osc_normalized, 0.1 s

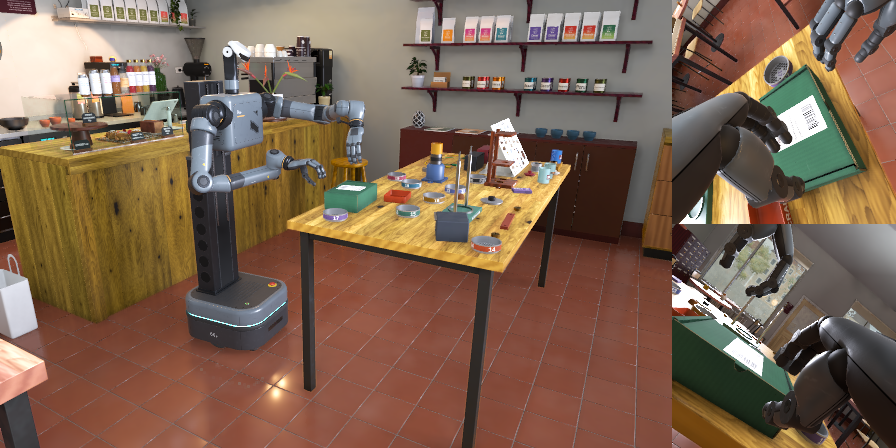R 513 -49 108, 66 1 -75, 75 2 66, 44, tips 17 17 123, 26 77 125, 6 78 125, -15 77 121. L 630 84 185, 8 21 -98, -21 96 19, 40, tips 17 -19 124, 26 -75 124, 6 -75 125, -15 -75 121. Base. Camera 1480 -1944 615, -40 86 -32, 91 42 0

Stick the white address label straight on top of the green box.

[-0.038, -0.093, 0.111, -0.004, -0.006, -0.017, 0.07, 0.000, 0.000, 0.000, 0.000, 0.000, 0.000, 0.000, 0.000, 0.000, 0.000, 0.000, 0.000, 0.000, 0.000, 0.000, 0.000, 0.000, 0.000, 0.16, 0.000, 0.000, 0.000, 0.000, 0.000, 0.000, 0.000, 0.000, 0.000, 0.000, 0.000, 0.000, 0.000, 0.000, 0.000]
